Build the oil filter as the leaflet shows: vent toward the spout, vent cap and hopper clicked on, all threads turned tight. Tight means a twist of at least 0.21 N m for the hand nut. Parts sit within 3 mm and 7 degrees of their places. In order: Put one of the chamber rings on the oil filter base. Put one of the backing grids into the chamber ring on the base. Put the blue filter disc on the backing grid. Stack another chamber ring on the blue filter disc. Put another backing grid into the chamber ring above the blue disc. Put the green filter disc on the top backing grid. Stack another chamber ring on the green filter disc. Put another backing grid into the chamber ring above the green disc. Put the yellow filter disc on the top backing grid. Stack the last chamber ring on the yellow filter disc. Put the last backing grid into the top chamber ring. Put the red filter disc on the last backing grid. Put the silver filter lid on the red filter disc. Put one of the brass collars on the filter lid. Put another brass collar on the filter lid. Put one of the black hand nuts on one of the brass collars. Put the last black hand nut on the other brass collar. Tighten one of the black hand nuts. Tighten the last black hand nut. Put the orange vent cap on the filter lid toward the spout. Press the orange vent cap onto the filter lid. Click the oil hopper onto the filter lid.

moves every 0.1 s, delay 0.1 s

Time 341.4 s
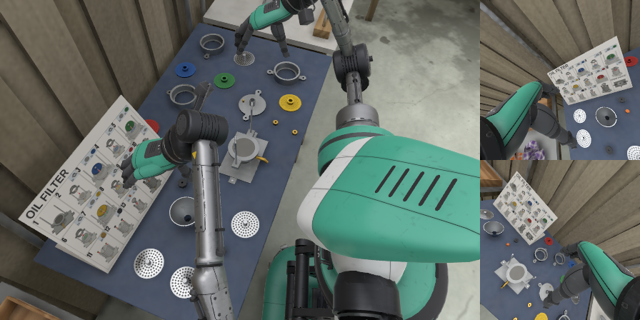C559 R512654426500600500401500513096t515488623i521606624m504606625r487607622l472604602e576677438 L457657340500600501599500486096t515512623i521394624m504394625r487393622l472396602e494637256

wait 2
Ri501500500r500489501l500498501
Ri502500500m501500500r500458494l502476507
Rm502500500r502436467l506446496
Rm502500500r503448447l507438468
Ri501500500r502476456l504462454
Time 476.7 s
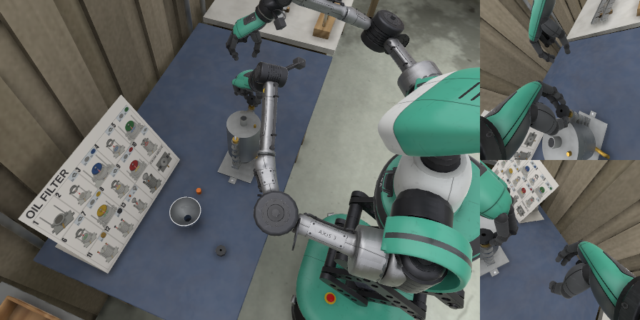C559 R501696469500600500400500490042t515518625i524575625m506575625r490540566l479539559e604676471 L506703430501600500550500414023t516472624i524434625m506434625r490457555l478458551e517680327

L500504499
L500505500
hold
hold
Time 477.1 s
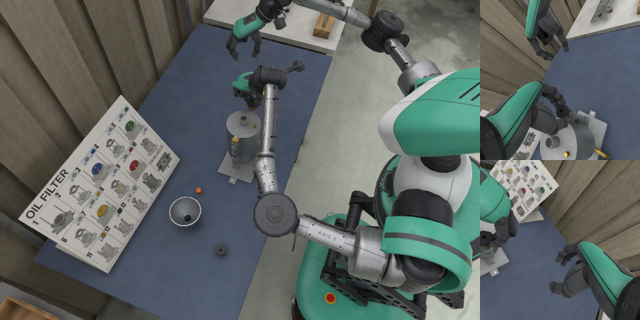C559 R501696469500600500400500490042t515518625i524575625m506575625r490540566l479539559e604676471 L506705430501600500550500414023t516472624i524435625m506434625r490457555l478458551e516681326

Li498509498m500509497
hold
Lt500485496i499507498m500507498
Lt500495499i500502499m500502499
L500499500t500501500i500499500m500499500
Lt500501500
Lt500502500i500498500m500498500
Lt500502500i500498500m500498500
L500496499t500506500i500494500m500494500r500501501l500501501
L500486499t500507500i500493500m500494500r500501502l500500503
L500475497t500505500i499494500m500495500r500502506l500501504
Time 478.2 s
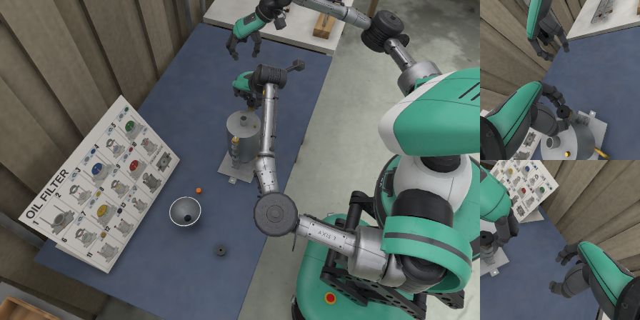C559 R501696469500600500400500490042t515518625i524575625m506575625r490540566l479539559e604676471 L506703429501600500550500414034t515478624i525429625m507428625r490457556l478459552e516681326

L497466485500497500500r500501504l501503504e498482491
L493463468500494500500r500502506l501502505e493482478
L488474451500490500500r500501505e489491462
L486491440500488500500r500501505e488502451
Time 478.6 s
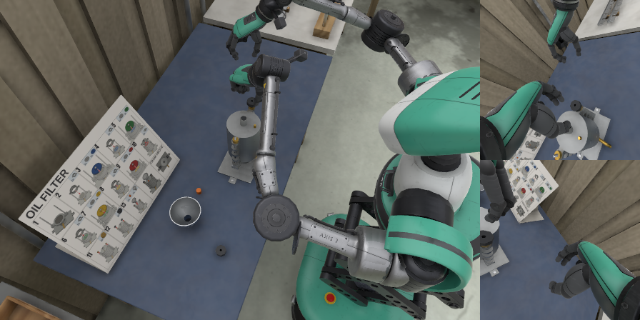C559 R501696469500600500400500490042t515518625i524575625m506575625r490540566l479539559e605676471 L504689420500600501556500417042t515482624i524425625m507425625r490460562l478461557e515674322

L484503435500488500500r500500502l501500502
L484511435499488500500r500500501
L485519437499487499500
L486525439499488499500
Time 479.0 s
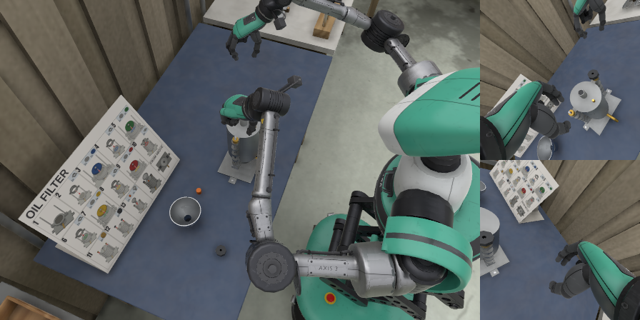C559 R501696469500600500400500490042t515518625i524575625m506575625r490540566l479539559e604676471 L497691393500600501570501428042t515482624i524425625m507425625r490460566l479461560e511678300

L487531441499489499500e510515443
L487535443499489500500e515513445
L487538445499489500500e520514447
L488540447499489499500e524512450
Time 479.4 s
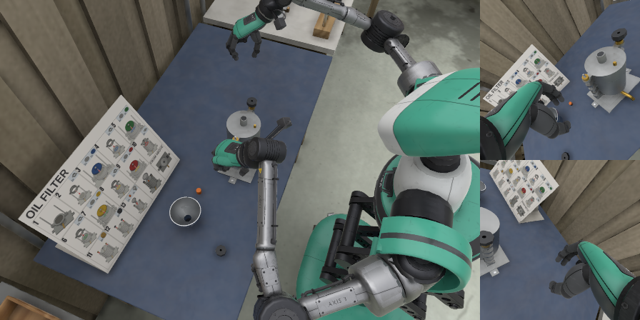C559 R501696469500600500400500490042t515518625i524575625m506575625r490540566l479539559e604676471 L491705368499600501581501441042t515482624i524425625m507425625r490460566l479461560e515684275

L488541449499490499500e528509452
L489543451499490500500e530506457
L489545453499491500500
L490547456500491500500
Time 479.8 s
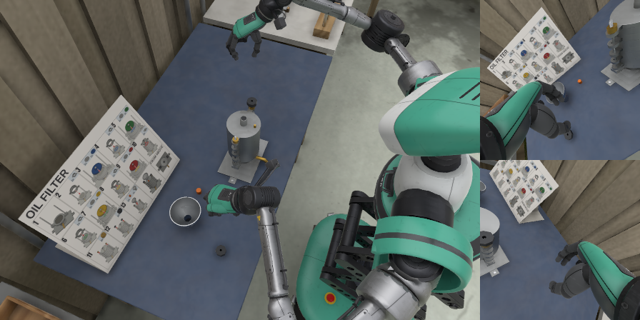C559 R501696469500600500400500490042t515518625i524575625m506575625r490540566l479539559e605676471 L486723346500600500589500454042t515482624i524425625m507425625r490460566l479461560e527689255

L491547462500492500500
L493544470500494500500
L496536482
L498525492
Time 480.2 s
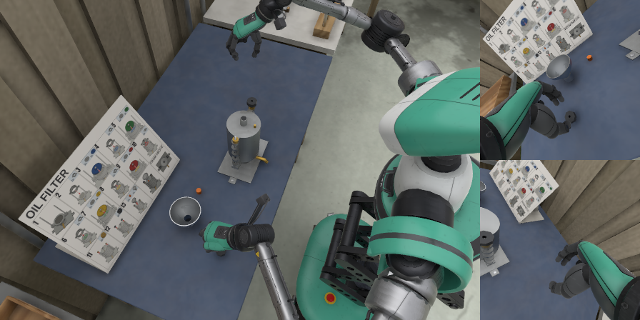C559 R501696469500600500400500490042t515518625i524575625m506575625r490540566l479539559e605676471 L482743331500600500593500464042t515482624i524425625m507425625r490460566l479461560e538689243

L499513498499499500500
L500504500
L501500501500500500500
hold
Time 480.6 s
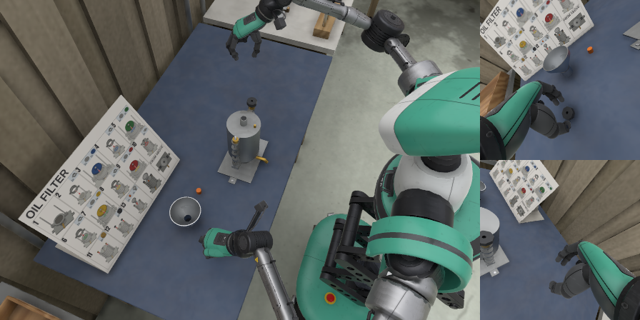C559 R501696469500600500400500490042t515518625i524575625m506575625r490540566l479539559e605676471 L482748330500600500593500464042t515482624i524425625m507425625r490460566l479461560e539690243

L500499500
L500501500
L499508500
L498515500
L498516500
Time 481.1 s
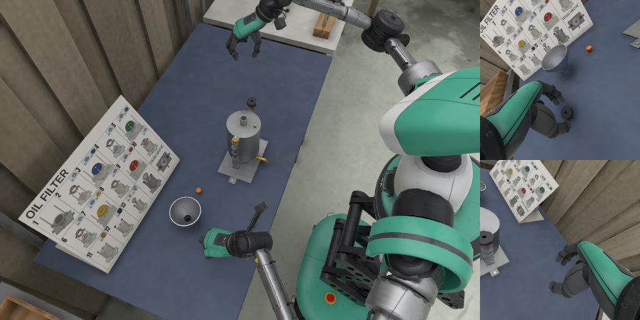C559 R501696469500600500400500490042t515518625i524575625m506575625r490540566l479539559e605676471 L482750330500600500593500464042t515482624i524425625m507425625r490460566l479461560e539691243

L499512499
L500506500
hold
hold
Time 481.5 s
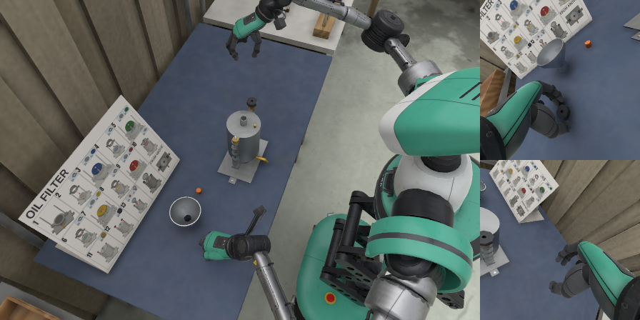C559 R501696469500600500400500490042t515518625i524575625m506575625r490540566l479539559e605676471 L481755330500600500593500464042t515482624i524425625m507425625r490460566l479461560e539692244

hold
R501497488500498500500 L501500500t500494500i500505500m500506500
R503493474500497500500 Lt500489500i500511500m500511500
R505490459501495500500 L500500499t500488500i500512500m500512500
R506489448500493500500 L500500499t500499500i500501500m500501500
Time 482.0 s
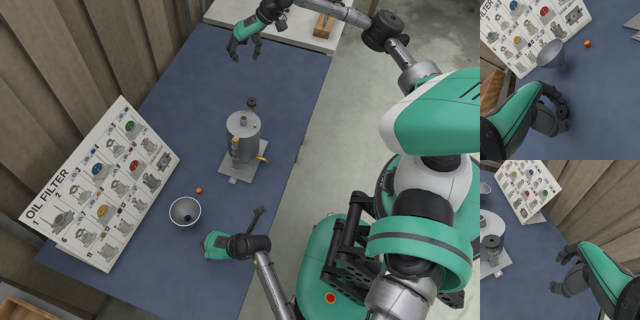C559 R501695464500600500401500488042t515518625i524575625m506575625r490540566l479539559e605676471 L481755331500600500593500464032t515477624i524429625m507430625r490460566l479461560e539692244

R507489440500492500500e495493498 Lt500493498i500501499m500502498r500500499l500500499
R507491439500492500500e493492497 Lt501485495i499504498m499506497r500500497l500500497
R506499445500493500500 Lt501481494i499508497m499509496
R505508455499494499500 L500497500i499508498m499510497r500500497l501500497
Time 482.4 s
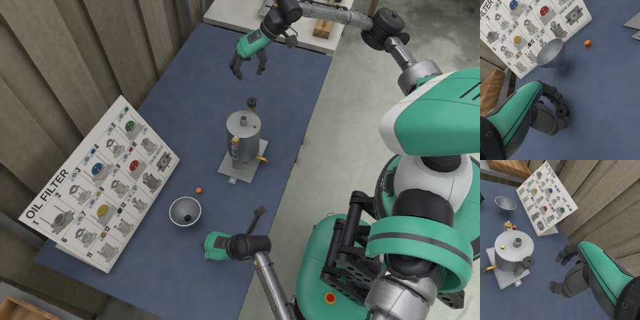C559 R504690440499600501403500477042t515518625i524575625m506575625r490540566l479539559e603673471 L481755330500600500593500464025t516472624i524433625m506432625r490460565l479461559e539692244

R504515474 L500486501t500487497m500510497r500500497l501499497
R502517490 L500472503500501500500t500490498i499505500m500508498
R501512498 L503460512500504500500i499505499r500500497l500500498
L504453522500507500500i499504499r500499497l500500498
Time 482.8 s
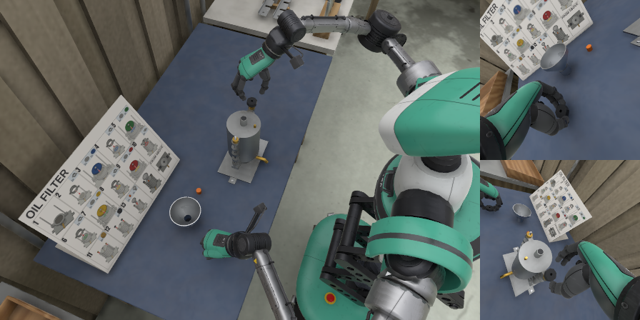C559 R506696427500600500404500472042t515518625i524575625m506575625r490540566l479539559e602675470 L481749331500600500593500464023t516472624i524435625m506433625r490460561l479460555e539691243

R500500501 L506453533500510500500t500488497l500500498e480498518
L507457541500512500500r500499498l500499498e474498526
L508459545500513500500r500499498e471497533
L508459546500513500500t499488497l500499499
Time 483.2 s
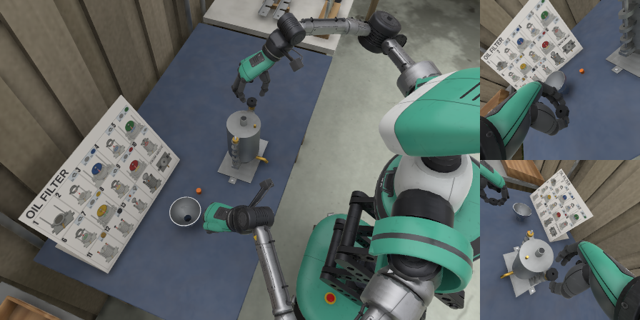C559 R506697427500600500404500472042t515518625i524575625m506575625r490540566l479539559e602676470 L484730344500600500587500451023t516472624i523435625m506433625r490459558l479460552e531690250

L508460545500513500500r500499499l500499499
L508460545500513500500
L508461546500513500500
L509461547500514500500r499499499
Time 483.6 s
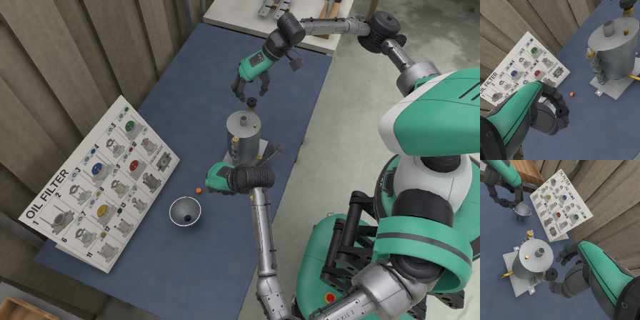C559 R506697427500600500404500472042t515518625i524575625m506575625r490540566l479539559e602676470 L487712364500600500576500435023t515472624i523435625m506433625r490458557l478459551e519688267

L509464549501514500500
L509468550501514500500e488483548
L509479549501514501500
L508492545501513501500t500485496i499505499m500509497
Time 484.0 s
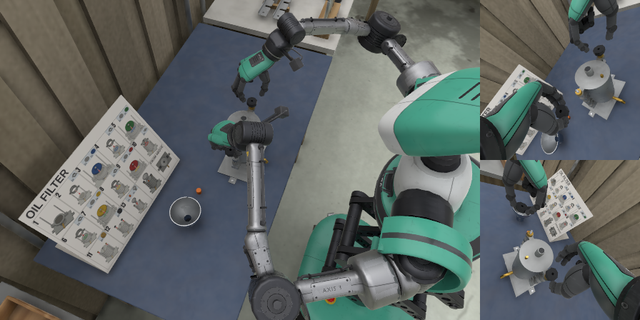C559 R506697427500600500404500472042t515518625i524575625m506575625r490540566l479539559e602676470 L491697385501600500561499421023t515472624i523435625m506433625r490458556l478458551e512682287

L505507529500508500500t500483495i499506498m500510496r500499500
L502516512501503500500i499507498
L500513502501501500500t500486496i499506499m500509497
Lt499489497i500504499m501507497
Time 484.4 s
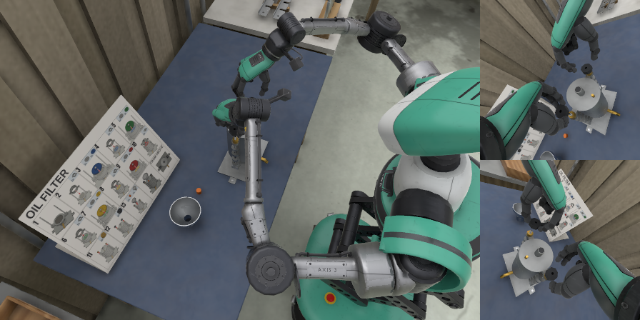C559 R506697428500600500404500472042t515518625i524575625m506575625r490540566l479539559e602676470 L493698398500600500550499414023t515472624i523435625m506433625r490457556l478458551e511682298

hold
hold
R500509500 L501504500502500501500
R500518500e505504502 L501507499
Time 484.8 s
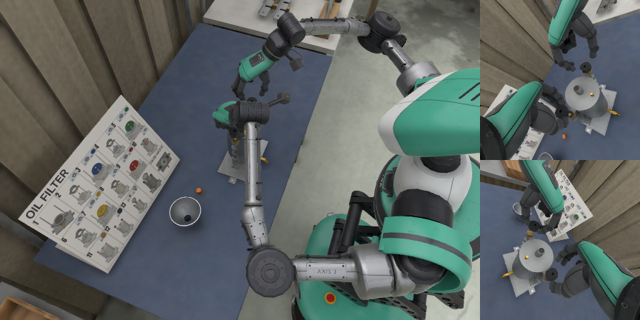C559 R506697427500600500404500472042t515518625i524575625m506575625r490540566l479539559e602676470 L493699398500600500550500413023t514472624i524435625m507433625r490457556l478458551e511683298

R501518500 L501507499502500500500
R501512500 L501505500
R500507500 L501505500
L500505500t501488497
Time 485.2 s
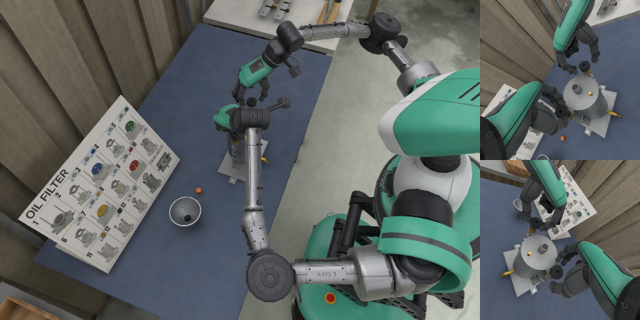C559 R506704428500600500404500472042t515518625i524575625m506575625r490540566l479539559e603678471 L494702398500600503550503414023t514472624i524435625m507433625r490457556l478458551e511685296

L500505500
L500504500
hold
L500501500
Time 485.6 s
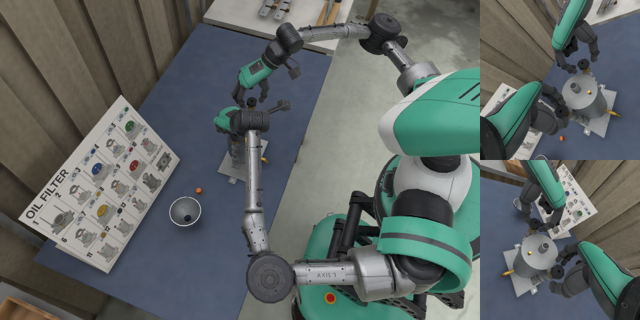C559 R506704428500600500404500472042t515518625i524575625m506575625r490540566l479539559e603678471 L494704398500600503550502414023t515472624i524435625m507433625r490457556l478458551e512686296

Lt501488497
Lt501487497i499504499m499508498
R500500499t500504500i500497500m500497500 L498501501499500500500t501489497i499503499m499506498
R496500495t500503500i500499500m500499500 L486500503498500500500t500496499i500501499m500502499
R492500490t500508499i500497500m500497499r500500499l500500499 L475500503498500500500t499500500i500499500m501499500
